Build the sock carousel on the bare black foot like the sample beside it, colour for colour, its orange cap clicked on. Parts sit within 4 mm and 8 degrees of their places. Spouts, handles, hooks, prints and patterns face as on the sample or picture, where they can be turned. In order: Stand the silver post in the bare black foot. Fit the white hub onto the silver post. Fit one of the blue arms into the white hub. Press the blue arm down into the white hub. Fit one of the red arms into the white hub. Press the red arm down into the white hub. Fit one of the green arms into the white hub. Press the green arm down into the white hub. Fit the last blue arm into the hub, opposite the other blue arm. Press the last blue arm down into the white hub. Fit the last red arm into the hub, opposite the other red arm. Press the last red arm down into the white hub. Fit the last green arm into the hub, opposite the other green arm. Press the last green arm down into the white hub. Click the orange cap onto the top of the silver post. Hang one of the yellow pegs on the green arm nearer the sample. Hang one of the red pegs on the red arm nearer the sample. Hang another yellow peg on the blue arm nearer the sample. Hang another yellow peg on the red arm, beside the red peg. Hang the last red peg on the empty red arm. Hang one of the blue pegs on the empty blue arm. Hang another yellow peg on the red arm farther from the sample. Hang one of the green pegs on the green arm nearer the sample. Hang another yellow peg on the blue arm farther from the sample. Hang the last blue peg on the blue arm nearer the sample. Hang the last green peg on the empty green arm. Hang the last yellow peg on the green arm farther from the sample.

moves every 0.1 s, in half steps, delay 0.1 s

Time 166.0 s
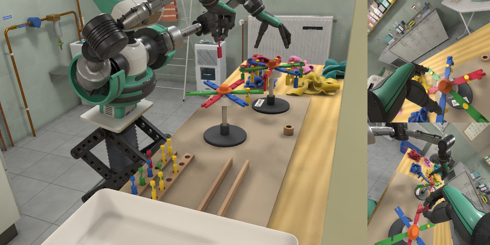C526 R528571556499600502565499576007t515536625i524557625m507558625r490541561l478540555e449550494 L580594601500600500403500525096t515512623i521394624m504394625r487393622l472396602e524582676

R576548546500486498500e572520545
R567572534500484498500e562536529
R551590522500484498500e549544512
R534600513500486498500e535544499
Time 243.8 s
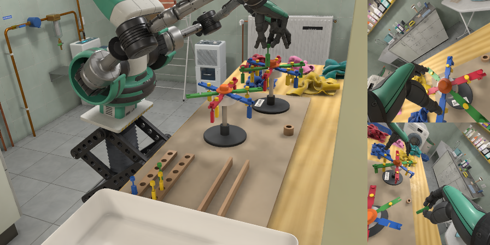C526 R559572519499600500587501550007t515536624i524558625m507559625r490541561l479540555e463556503 L580594601500600500403500525096t515512623i521394624m504394625r487393622l472396602e524582676

R526572575500490500500e514518503
R518586563500490498500
R511596547500492498500
R506596532500492500500
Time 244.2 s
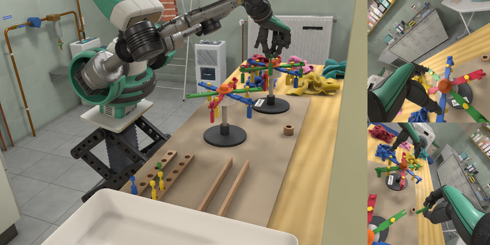C526 R564589534499600500583501556007t515536624i524558625m507559625r490541561l479540555e466561501 L580594601500600500403500525096t515512623i521394624m504394625r487393622l472396602e524582676

R502592519500492500500e504530480
R502576509500494498500e503522484
R500552502
R498530500500498500500
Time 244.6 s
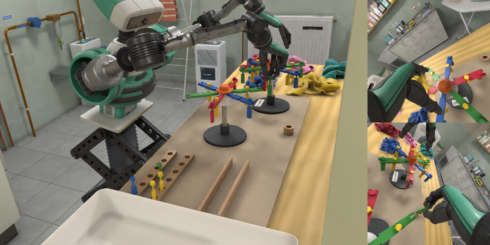C526 R564607538499600500580501560007t515536624i524558625m507559625r490541561l479540555e467567497 L580594601500600500403500525096t515512623i521394624m504394625r487393622l472396602e524582676

hold
hold
hold
hold
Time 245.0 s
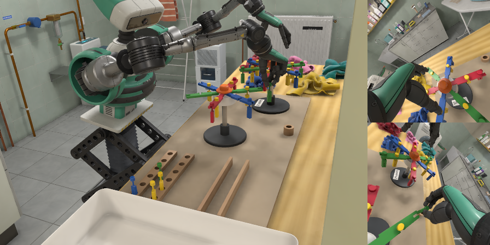C526 R564609538499600500580501560007t515536624i524558625m507559625r490541561l479540555e467568497 L580593601500600500403500525096t515512623i521394624m504394625r487393622l472396602e524582676

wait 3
R486500499502500500500
R474500499504498501500
R470498498504498501500
R470498498t501504499i499498500m500498500
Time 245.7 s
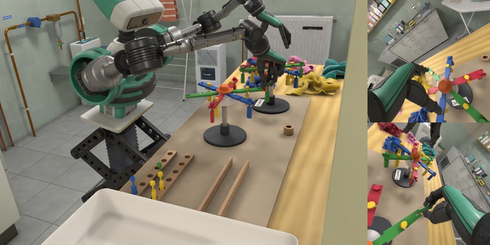C526 R561609538499600501579500561007t515536624i524558625m507559625r490541561l479540555e463567494 L580594601500600500403500525096t515512623i521394624m504394625r487393622l472396602e524582676

R474500499502500500500
R480502500
R486504499
R490506498
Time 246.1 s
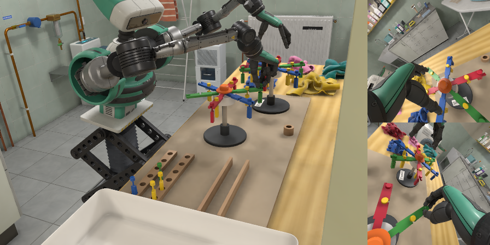C526 R556610538499600503579499561007t516536624i523558626m507559625r490541561l479540555e460567490 L580593601500600500403500525096t515512623i521394624m504394625r487393622l472396602e524582676

R494504499
hold
hold
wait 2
Rt500502500i500499500m500499500
